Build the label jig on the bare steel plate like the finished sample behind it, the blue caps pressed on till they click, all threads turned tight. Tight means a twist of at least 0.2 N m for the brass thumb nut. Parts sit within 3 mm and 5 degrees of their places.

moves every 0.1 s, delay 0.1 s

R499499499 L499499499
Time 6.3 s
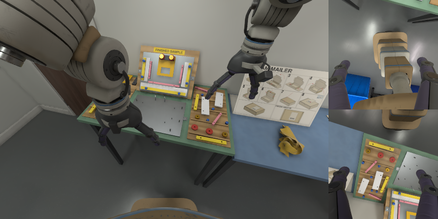C548 R554572332500600500400500499126t500426646i500574647e587492287 L476581294500600500600500501126t500575646i500426647e424495291 E500548

hold
R500500498e500499503 L500500499e501499503
Re501496505 Le502497505
Re502494506 Le503495507
Re502493507 Le503494507
Re502492507 L499499498e503493508
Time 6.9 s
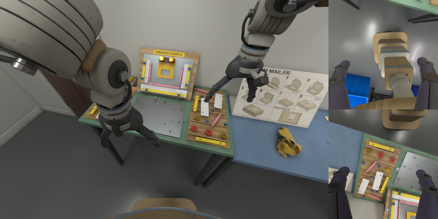C548 R555578332500600500400500499126t500426646i500574647e588495289 L476587294500600500600500501126t500575646i500426647e425499293 E500548

R499499499e501492507 Le503493508
Re500492507 Le503494507
R499498498e500494506 Le503495505
Re500496504 L499498499e502496504
Le501498502
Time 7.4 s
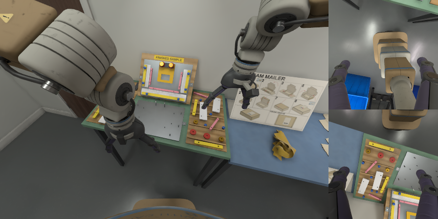C548 R554586332500600500400500499126t500426646i500574647e589499291 L476595295500600500600500501126t500575646i500426647e426503296 E500548

R500498499
hold
hold
hold
L495500499500495500500
L489502499500489500500
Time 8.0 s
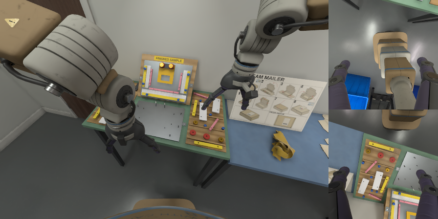C548 R555586332500600500400500499126t500426646i500574647e589500292 L476596295500600500600500501126t500575646i500426647e426504296 E500548

L482504500500480500500
L477504501500473500500
L474505502500466500500
L475505501500463500500
L477504500500462500500
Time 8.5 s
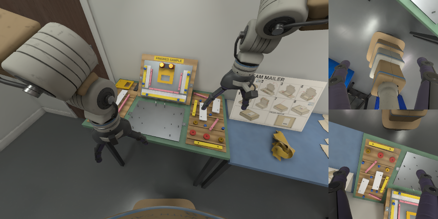C548 R555586332500600500400500499126t500426646i500574647e589499292 L464599296500600499586500551126t500575646i500426647e415508297 E500548

L479504501501461500500
L479504501500460500500e481504496
L480504501500461500500
L481504501500461501500
L481504500500462501500
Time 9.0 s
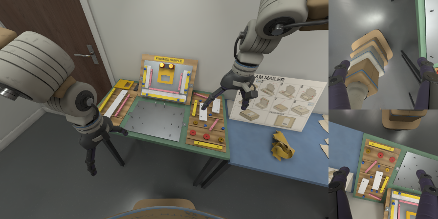C548 R555587332500600500400500499126t500426646i500574647e589500292 L455601297501600500539500592126t500575646i500426647e406510295 E500548

L482503500500461500500
L482503500500461500500
L481504501500461500500
L482504501500462500500e484504493
L482503501500462500500e486498491
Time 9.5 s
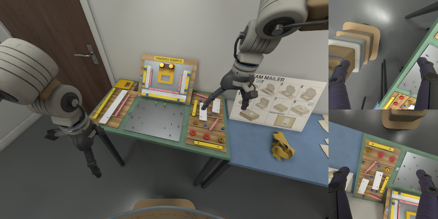C548 R555587332500600500400500499126t500426646i500574647e589500292 L445604298501600500471500596126t500575646i500426647e397514293 E500548

L481503500500462500500e487495489
L480504500500460500500
L480505501500460500500
L479505502500461501500
L478507501500463501500
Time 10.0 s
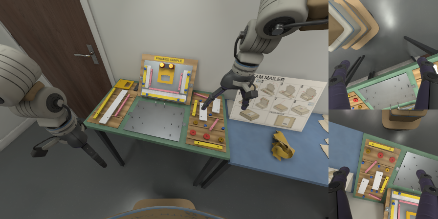C548 R555586332500600500400500499126t500426646i500574647e589499292 L435607299501600500416500554126t500575646i500426647e388514287 E500548

L478509500500464500500
L479511501500467500500e485511491
L484511501500476500500e490508494
L490509500500485500500
L496504499500493500500
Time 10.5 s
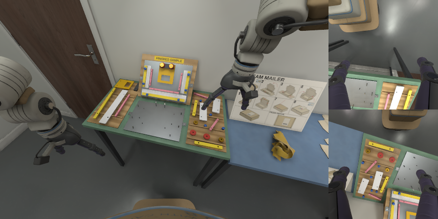C548 R555586332500600500400500499126t500426646i500574647e590500292 L425613300501600500400501501126t500575646i500426647e380520282 E500548

hold
hold
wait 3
L501497498
hold
hold
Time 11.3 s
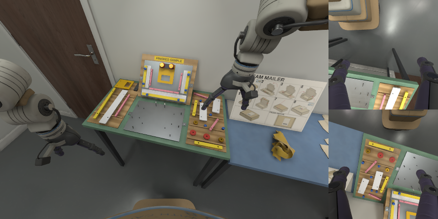C548 R555586332500600500400500499126t500426646i500574647e589500292 L424613300501600500400501499126t500575646i500426647e379520282 E500548

hold
B501502498
B503506490
B506513479
B510520467
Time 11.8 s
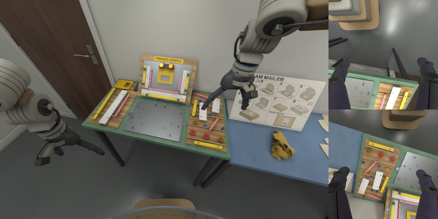C548 R555586332500600500400500499126t500426646i500574647e589500292 L424613300500600500400500499126t500575646i500426647e379520282 E500548

B514527457
B517533447
B519538439
B522542432
B525546425
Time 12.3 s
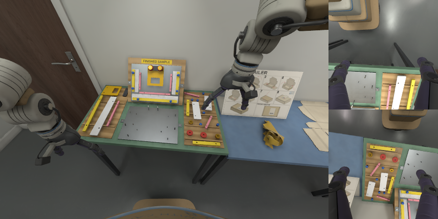C548 R555587333500600500400500499126t500426646i500574647e588500291 L424613300500600500400500499126t500575646i500426647e378520286 E500548

B527549420
B528551417
B528552416
B528552416
B527549420
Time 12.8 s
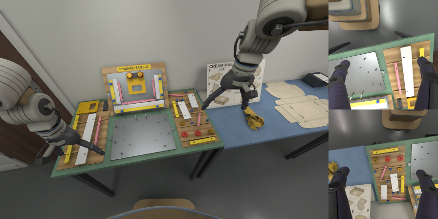C548 R555587333500600500400500499126t500426646i500574647e589500292 L424613300501600500400501499126t500575646i500426647e380520282 E500548

B526547424
B524544429
B521539436
B518534444
B514529454
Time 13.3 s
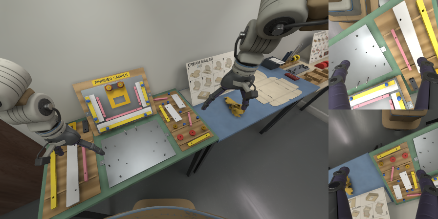C548 R555586332500600500400500499126t500426646i500574647e590500291 L425613300501600500400501499126t500575646i500426647e380520282 E500548

B511524463
B508516474
B505508486
hold
L503498498
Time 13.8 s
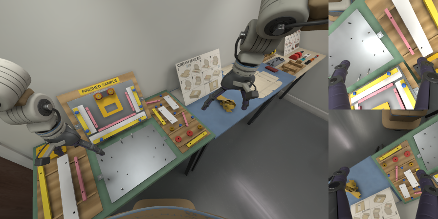C548 R555586332500600500400500499126t500426646i500574647e591499291 L425613299501600500400501499126t500575646i500426647e381520282 E500548

hold
hold
hold
hold
hold
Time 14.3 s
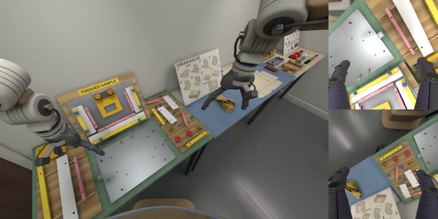C548 R555586332500600500400500499126t500426646i500574647e589500292 L424613300501600500400501499126t500575646i500426647e379520282 E500548

R501499498
hold
hold
E502500
E518502
E548505
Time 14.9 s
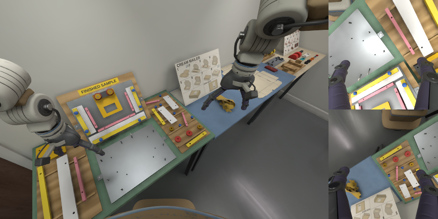C548 R555586332500600500400500500126t500426646i500574647e590500291 L425613300501600500400501500126t500575646i500426647e380520282 E500548

E583509
E610512
E621513
E614512
E588509
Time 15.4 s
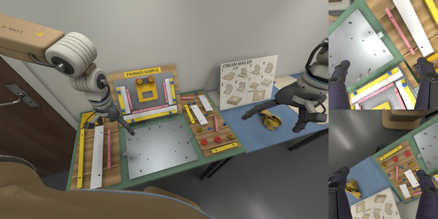C551 R593586298500600500410500544126t500426646i500574647e607499246 L462612327500600500410501544126t500575646i500426647e414519331 E526551

hold
hold
hold
hold
hold
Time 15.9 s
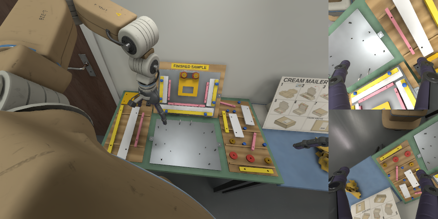C552 R606585274500600500423500564126t500426646i500574647e607498221 L486611333500600500423501564126t500575646i500426647e440519349 E540552

hold
hold
L495502505500499500500t500491500i500510500
L490505512500498500500t500488500i500512500
L482510523500495500500t500489500i500511500
L475515532500492500500t500492499i500510499
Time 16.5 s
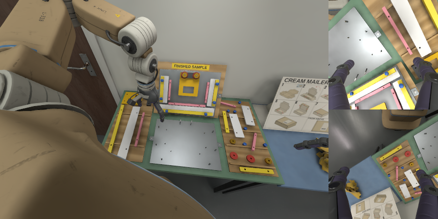C552 R606585274500600500423500564126t500426646i500574647e607498220 L483613337500600499422501563112t500565646i500436647e438520349 E540552

L468519541501489500500t500493500i500511500
L465521545501487500500t500494500i500510500
L464522547501485500500t500494500i500505500
L464523547501484500500t500494500i500503500
L464522547501484501500t500498501i500511500
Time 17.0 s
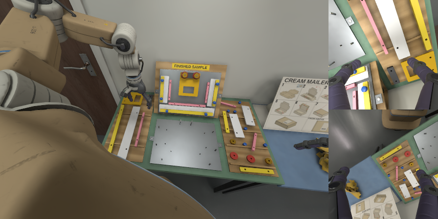C552 R606585274500600500423500564126t500426646i500574647e607498220 L467624359501600499410501544089t500554646i500448647e422529347 E540552

L464522547501484501500t500501500i500501500e496518500
L465522548502484500500t500498500
L465522547502485500500i500496500
L469522544502487500500
L475521536502490500500
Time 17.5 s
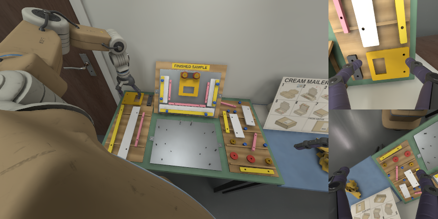C552 R607585274500600500423500564126t500426646i500574647e607498220 L447638386500600499401501516084t500551646i500450647e422539347 E540552

L482518525501494500500
L490514514501497500500
L496507506
L500501501
hold
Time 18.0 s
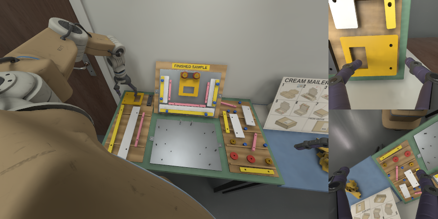C552 R607585273500600500423500564126t500426646i500574647e607498220 L441645393500600499400500510084t500551646i500450647e427544348 E540552

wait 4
L501498498
hold
hold
hold
L501504498
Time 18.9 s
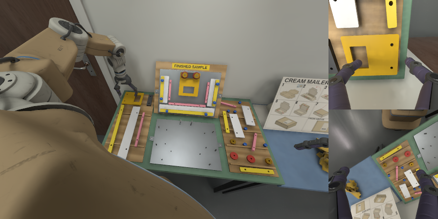C552 R607585273500600500423500564126t500426646i500574647e607498220 L442645394500600500400500510084t500551646i500450647e428544349 E540552

L501509499
L501513500501499501500
L501513499
L501512498
L499509498500500500500
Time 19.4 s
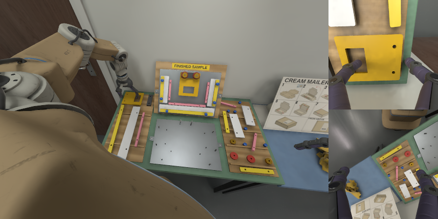C552 R607585273500600500423500564126t500426646i500574647e607498220 L442651394500600500400500509084t500551646i500450647e430548349 E540552

L499505498
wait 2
L500498498
hold
Lt500495500i500505500
hold
L500498497
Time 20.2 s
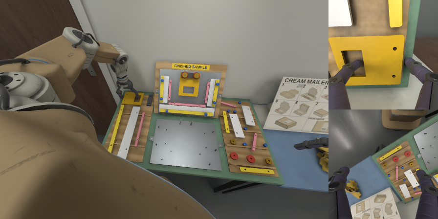C552 R607585273500600500423500564126t500426646i500574647e607498220 L442653394500600500400500509082t500550646i500451647e432550349 E540552

Lt500498500i500505500
Li500505500
Lt500503500i500501500
Lt500498500i500507500
Lt500492500i500515499
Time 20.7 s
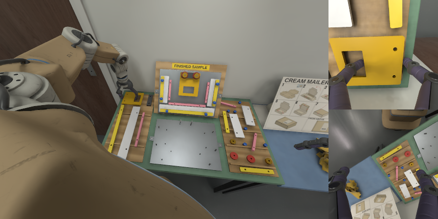C552 R607585273500600500423500564126t500426646i500574647e607498220 L442653394500600500400500509074t500547646i500456647e431550349 E540552

Lt500485499i500522497
Li500520497
L500494498t500486498
L500486498t500489499i500516498
L501476495500503500500t500492499i500513499
L503468490500508500500t500494499i500510499
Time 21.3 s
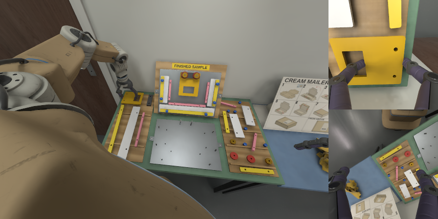C552 R607585273500600500423500564126t500426646i500574647e607498220 L442651394500600500400500509068t500544646i500459647e430549349 E540552

L507465479500516500500t500495499i500508499
L510468464500525500500
L513476453500532500500t500495500i500507499
L515488449499536500500
L518496450499538500500
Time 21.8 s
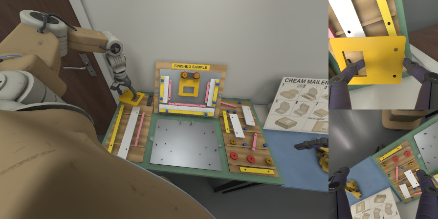C552 R607585273500600500423500564126t500426646i500574647e607498220 L446637381500600501409499541069t500544646i500459647e416538345 E540552

L521499453499539500500
L527498456499539500500t500494500i500508499
L532498460499538500500i500509499
L539499464499538500500e529497514
L547499468499538500500e544494517
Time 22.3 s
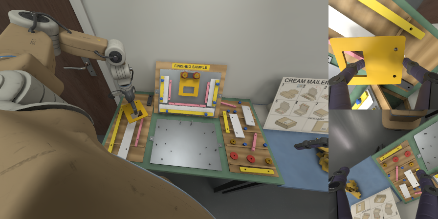C552 R607585274500600500423500564126t500426646i500574647e607498220 L460636357500600501463499593069t500544646i500459647e418538346 E540552

L554498475499533500500
L561498481499526500500
L564499485499517500500
L565498487
L565498487
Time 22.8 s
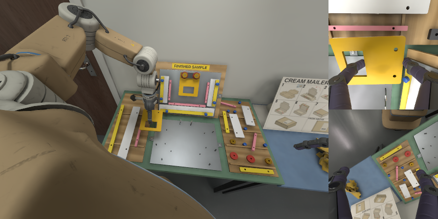C552 R606585274500600500423500564126t500426646i500574647e607498220 L490637346499600500509500600069t500544646i500459647e449537351 E540552

L566498487500500499500
L563499488
L559500489e558503482
L548503491
L531506494
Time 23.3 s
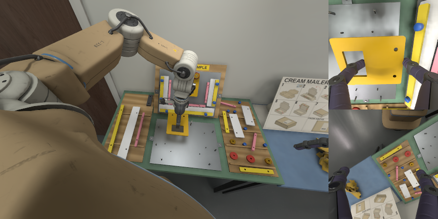C552 R606585273500600500423500564126t500426646i500574647e606498220 L522637341499600500509500600069t500544646i500459647e478539344 E540552

L515506496
L505503499
L500499500
hold
hold
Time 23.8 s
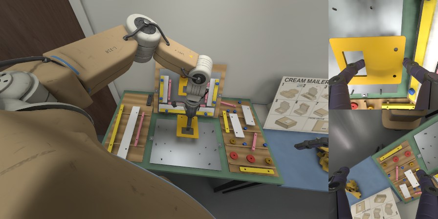C552 R606585273500600500423500564126t500426646i500574647e606498220 L528639340500600500509500600069t500544646i500459647e482541342 E540552

hold
hold
L497499500
hold
hold
hold
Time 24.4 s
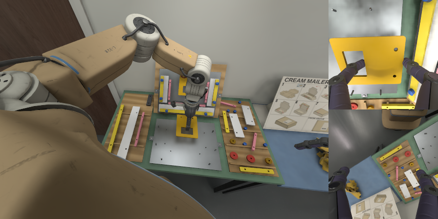C552 R606585273500600500423500564126t500426646i500574647e606498220 L528639340500600500509500600069t500544646i500459647e482541342 E540552

L498499499500500498500
L497499498499500495500
L497501498
L498503499
L499504499
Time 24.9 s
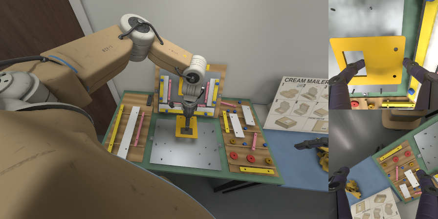C552 R606585273500600500423500564126t500426646i500574647e606498220 L527640340504600499509500600069t500544646i500459647e478541344 E540552

L499504499
L499506499
L499509499
L499511499
L499511499
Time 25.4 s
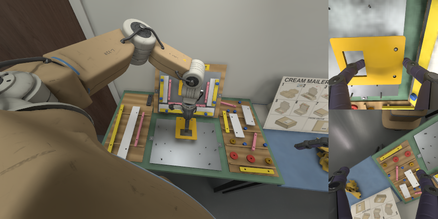C552 R606585273500600500423500564126t500426646i500574647e606498220 L527644340504600499509501600069t500544646i500459647e479544344 E540552

L499511499
L499511499
L499512499
L499510500t500496500i500506500
L499506499t500499500i500504500
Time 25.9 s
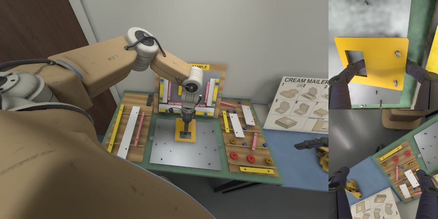C552 R606585274500600500423500564126t500426646i500574647e606498220 L527651340504600499509501600064t500542646i500461646e480548343 E540552

Lt500501500i500503500
Li500501500
hold
L499497500i500499500
L499490500
L499482499t500501500
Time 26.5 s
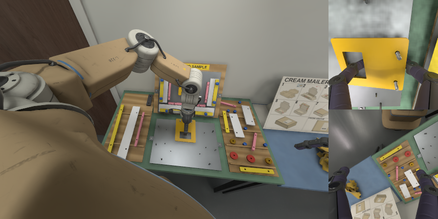C552 R606585273500600500423500564126t500426646i500574647e606498220 L527652340504600499509501600066t500543646i500460647e480549342 E540552

L499477499
L499475499
L499476499t500499500i500503500
L499478499t500498500i500499500
L499487499t500498500
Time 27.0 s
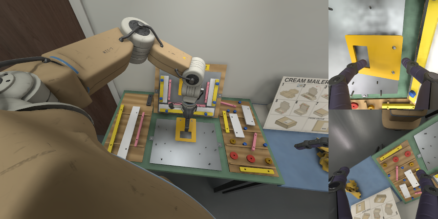C552 R606585273500600500423500564126t500426646i500574647e606498220 L527641340504600499509500600067t500544646i500460647e478543344 E540552

hold
hold
hold
hold
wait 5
L493499499500497500500t500495500i500505500
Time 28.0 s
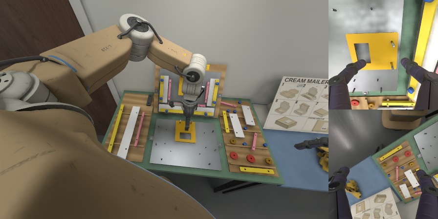C552 R606585273500600500423500564126t500426646i500574647e606498220 L527639340504600499509501600067t500542646i500459646e478541345 E540552

L485499498500494500500
L473499497500490500500t500495500i500505500
L463498497500485500500i500504500e470498511
L454499497500477500500t500490499i500514498e462499512
L449499497500471501500t500496499i500506499
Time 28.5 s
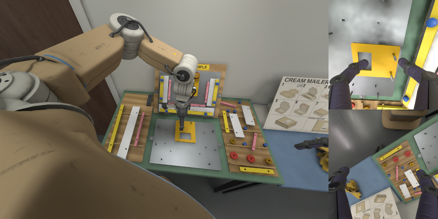C552 R606585273500600500423500564126t500426646i500574647e606498220 L517639339504600500495500600057t500537646i500464647e469541348 E540552

L446500496499466501500t500500501i500499500
L448498497499465501500t500504500i500494501
L450499497499465501500
L451499497499464502500t500501500
L450499496499464502500e456500496
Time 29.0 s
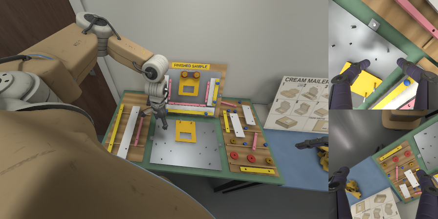C552 R606584274500600500423500564126t500426646i500574647e606498220 L489638338503600501436501577052t500535646i500466646e441542351 E540552

L449499496499465501500e455497492
L448500496499466501500e451499488
L448502496499468501500e449501484
L453504496499473501500
L462507497500480500500
